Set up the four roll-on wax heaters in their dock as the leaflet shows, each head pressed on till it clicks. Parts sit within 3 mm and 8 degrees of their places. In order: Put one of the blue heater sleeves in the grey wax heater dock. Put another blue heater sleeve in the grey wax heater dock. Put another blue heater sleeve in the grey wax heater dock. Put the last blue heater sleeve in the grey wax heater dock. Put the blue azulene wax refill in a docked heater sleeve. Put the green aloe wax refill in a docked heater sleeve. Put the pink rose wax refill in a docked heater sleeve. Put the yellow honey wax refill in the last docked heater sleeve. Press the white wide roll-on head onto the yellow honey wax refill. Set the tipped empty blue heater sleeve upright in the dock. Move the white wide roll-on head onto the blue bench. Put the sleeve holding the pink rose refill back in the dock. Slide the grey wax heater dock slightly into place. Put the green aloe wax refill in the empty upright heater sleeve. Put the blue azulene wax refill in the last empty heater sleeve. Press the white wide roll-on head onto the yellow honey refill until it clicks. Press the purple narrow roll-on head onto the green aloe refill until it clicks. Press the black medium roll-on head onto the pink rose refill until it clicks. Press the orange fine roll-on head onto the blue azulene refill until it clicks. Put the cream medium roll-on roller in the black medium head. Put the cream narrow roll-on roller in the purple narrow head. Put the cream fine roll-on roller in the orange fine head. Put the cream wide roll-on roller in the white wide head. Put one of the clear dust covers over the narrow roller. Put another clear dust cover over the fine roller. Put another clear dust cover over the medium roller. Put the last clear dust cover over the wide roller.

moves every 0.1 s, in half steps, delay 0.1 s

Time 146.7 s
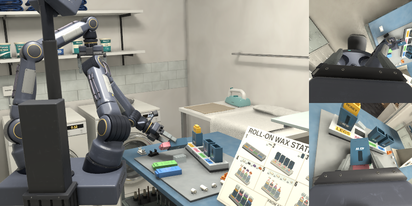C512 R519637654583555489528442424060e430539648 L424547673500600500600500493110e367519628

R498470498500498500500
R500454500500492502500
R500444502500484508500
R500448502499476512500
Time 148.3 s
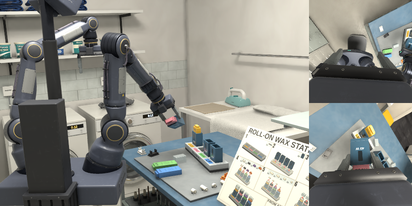C512 R521607658545585528589458482060e463513585 L424547673500600500600500493110e367519628

R506466500485466509500e503502490
R508466498484466507500e504502498
R508468498484466507500e506500506
R512470497482466505500e509500512
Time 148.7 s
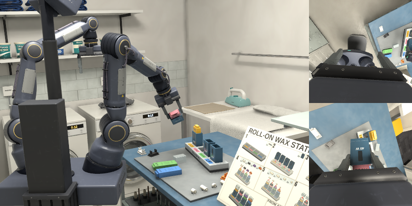C512 R523600658532591528593464510060e464513584 L424547673500600500600500493110e367519628

R514470497482466503500e511500515
R516472497482466503500e513502517
R518472497482466501500e517502519
R520472497482466501500e521502519
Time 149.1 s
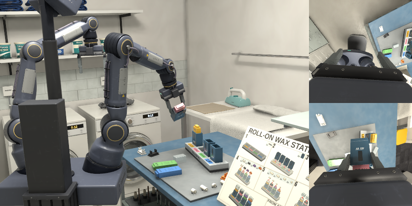C512 R527595658523595521587470538060e467513587 L424547673500600500600500494110e367519628

R522474497482466499500e523502519
R524476497482466497500e527504516
R526480496484468497500e533506512
R528484496484468495500e537508510
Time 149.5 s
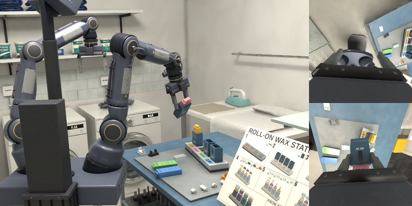C512 R532591658519597514576476560060e471514590 L424547673500600500600500493110e367519628

R532488496484466493500e544512503
R532492498484468493500e550514497
R532494498484468493500
R534498498483466491500
